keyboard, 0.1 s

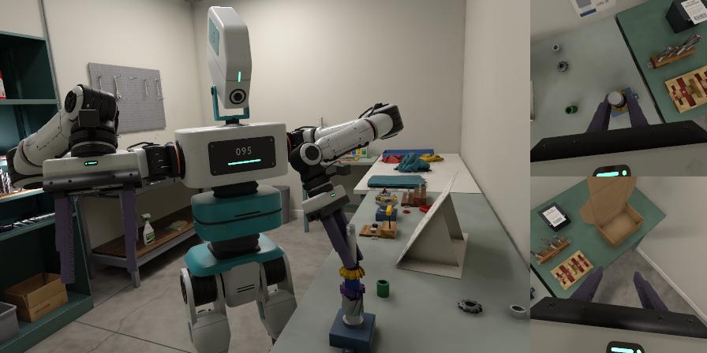R -247 204 458, 13 88 -45, -96 0 -27, 72. L 177 347 745, 35 90 -27, -61 0 -79, 33. Base. Camera 1325, -1 19 98, 100 7 0

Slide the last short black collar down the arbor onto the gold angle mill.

L> f1 x10
